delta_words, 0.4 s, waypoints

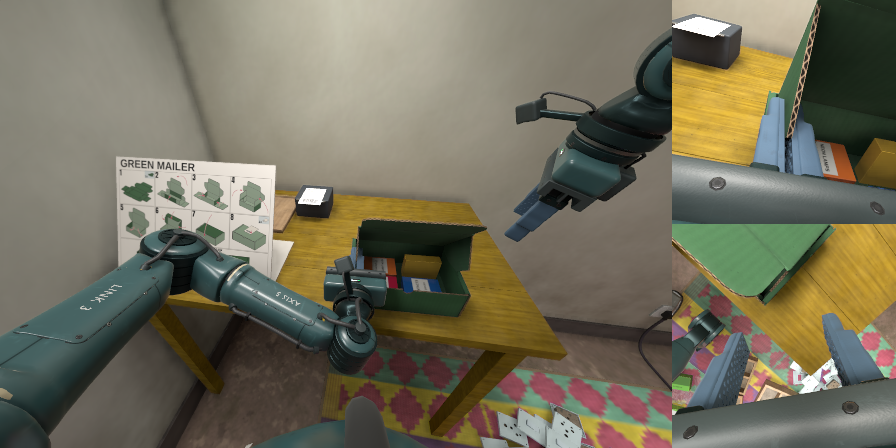R 289 198 289, -10 97 23, 64 -11 76, 60. L 46 346 370, 12 8 99, 99 0 -12, 2. Base. Camera 1234, 0 58 81, 100 0 0

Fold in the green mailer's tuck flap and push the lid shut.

R left 68 up 24 away 44 tipnear 9 ccw 27 tipright 8 L left 1 down 4 away 2 tipnear 1 close 2 B500500500
